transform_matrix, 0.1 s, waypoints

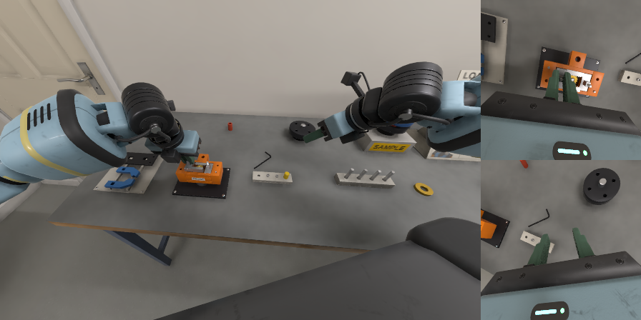R 494 -311 160, 57 16 -81, 26 -96 -1, 44. L 543 53 103, 31 -11 -94, -32 -95 1, 9. Base. Head -14 47. Camera 193 -19 446, 66 -16 -73, -24 -97 0
right matrix: 0.781 0.263 0.567 0.494 0.209 -0.965 0.159 -0.311 0.589 -0.006 -0.808 0.160; gripper: 0.044
left matrix: 0.893 -0.323 0.313 0.543 -0.303 -0.946 -0.112 0.053 0.332 0.005 -0.943 0.103; gripper: 0.009
base: 0.000 0.000 0.000
head: -0.240 0.820

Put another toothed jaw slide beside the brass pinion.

right matrix: 0.785 0.255 0.564 0.493 0.201 -0.967 0.156 -0.311 0.585 -0.009 -0.811 0.160
left matrix: 0.893 -0.323 0.313 0.544 -0.303 -0.946 -0.112 0.053 0.332 0.005 -0.943 0.103; gripper: 0.000
base: -0.001 0.001 0.000
head: -0.224 0.809
